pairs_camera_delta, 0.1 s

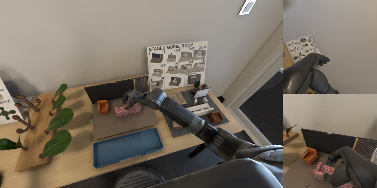R -87 60 680, -56 62 55, -26 -76 60, 26, tips 15 27 124, 24 68 125, 6 67 126, -10 40 66, -21 39 60. L -533 141 256, 35 -80 49, 94 29 -19, 96, tips 15 12 123, 21 -106 124, 4 -106 125, -13 -107 122, -28 -104 102. Base. Head -14 50. Camera 665, 0 -64 -77

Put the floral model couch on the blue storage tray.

R: position x=+2 y=+2 z=+2 rotation rx=-1.1 ry=+0.3 rz=-0.3 grip=+1 thumb thumb_x=+0 thumb_y=+0 thumb_z=+0 index index_x=+0 index_y=+0 index_z=+0 middle middle_x=+0 middle_y=+0 middle_z=+0 ring ring_x=+0 ring_y=+1 ring_z=+0 little little_x=+0 little_y=+0 little_z=+0 | base forward=+0 left=+0 turn_left=+0.0
